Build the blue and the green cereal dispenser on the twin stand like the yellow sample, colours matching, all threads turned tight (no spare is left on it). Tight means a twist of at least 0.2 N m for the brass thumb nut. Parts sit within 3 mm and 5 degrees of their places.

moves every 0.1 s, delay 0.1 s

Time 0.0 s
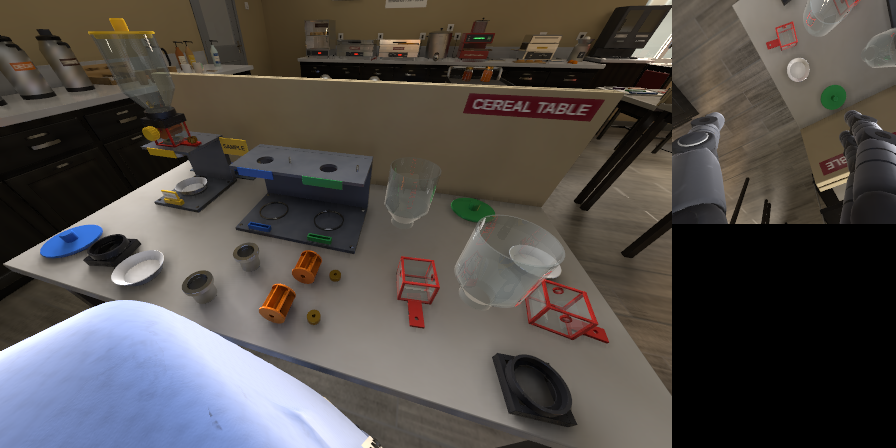C540 R643504345500600500433500574152t500408677i515590678m485590678e589437247 E548541

R498499500
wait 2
Re507499500
Re511497497
Re513495496
R498500500e514496496
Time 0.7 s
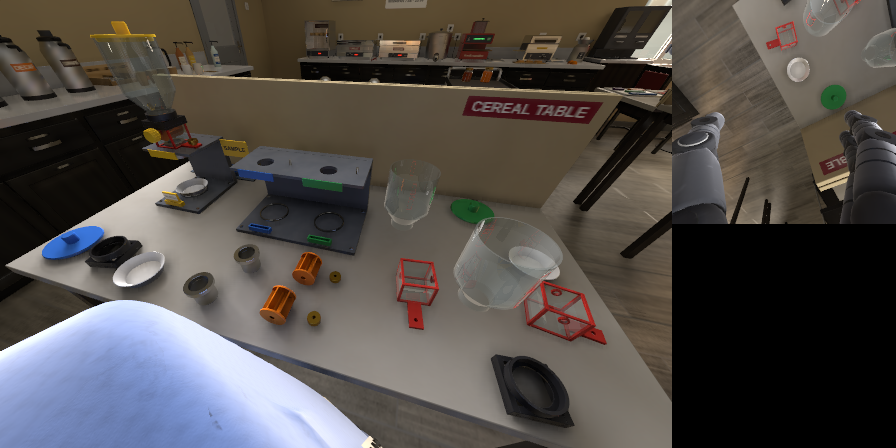C540 R643506345500600500433500574152t500408677i515590678m485590678e591437246 E548541

Re515495496
Re517493495
Re518492494
R499499500e519491494
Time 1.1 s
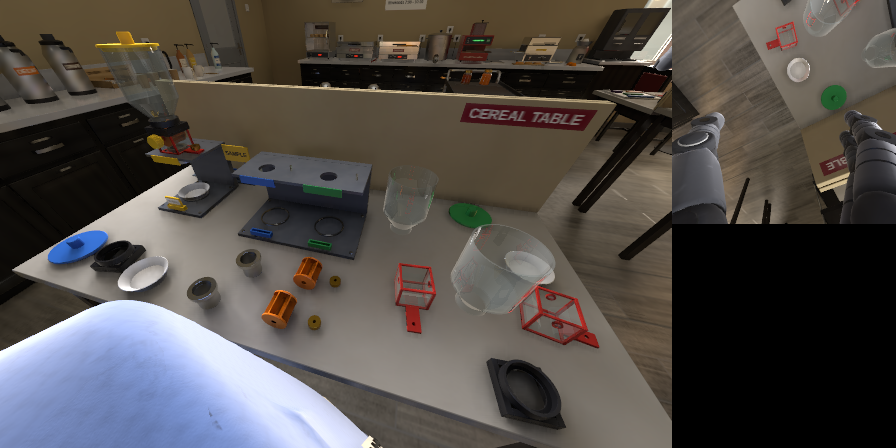C540 R643511345500600500433500574152t500408677i515590678m485590678e596439243 E548541

Re519491494
Re520490494
Re520490494
Re520489495
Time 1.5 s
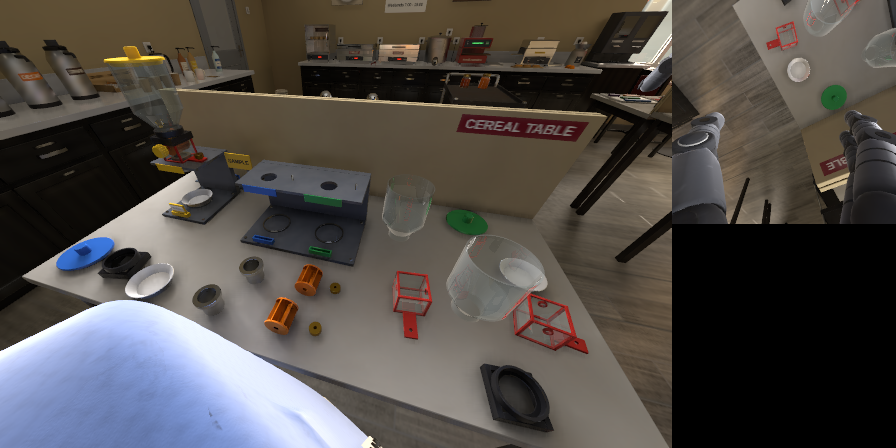C540 R643518345500600499433500574152t500408677i515590678m485590678e603441240 E548541

Re520489495
Re519489496
Re519489497
Re518489497
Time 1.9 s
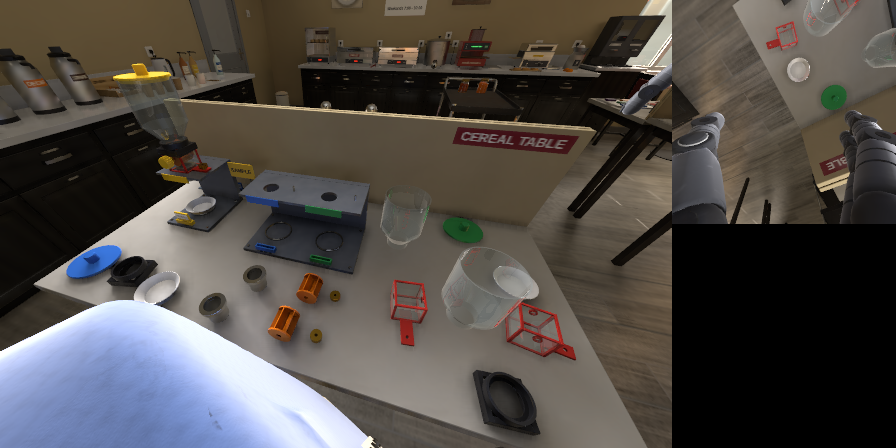C540 R643527345500600499433500574152t500408677i515590678m485590678e610445237 E548541

Re518489497
Re517490498
Re516490499
Re515490499
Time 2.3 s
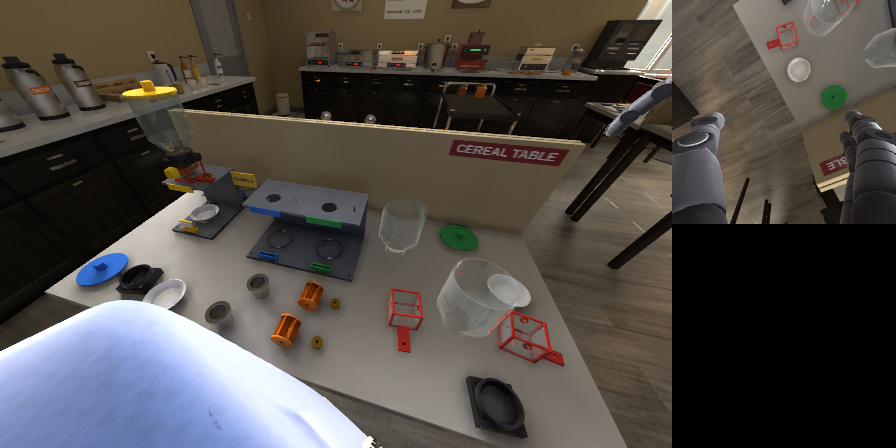C540 R643536345500600499433500574152t500408677i515590678m485590678e617448235 E548541

Re515490500
Re514490500
Re514490500
Re514490501
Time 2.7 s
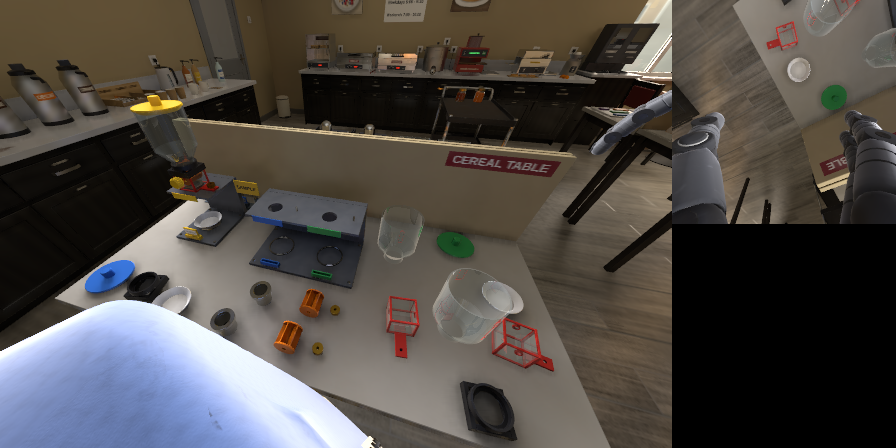C540 R643546345500600500433500574152t500408677i515590678m485590678e623452234 E548541

Re514490501
Re513490501
Re512490502
Re512491502
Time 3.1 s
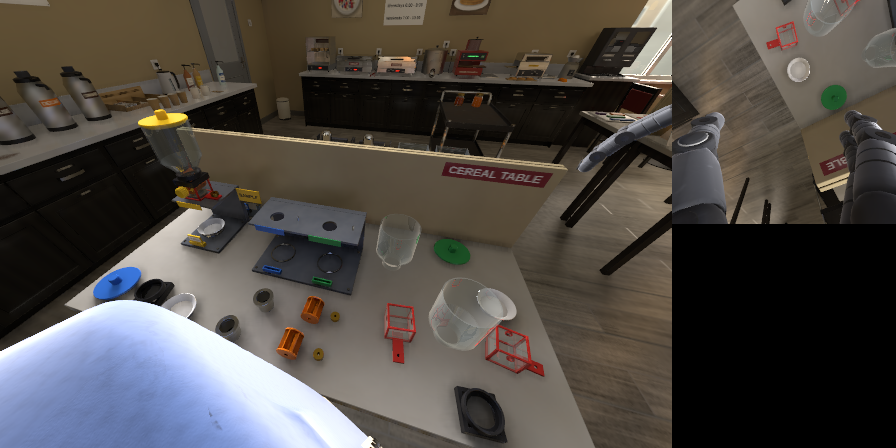C540 R643554345500600500433500574152t500408677i515590678m485590678e627456234 E548541

R499498500e512491502
Re511491502
R498498500e509493502
Re507495502
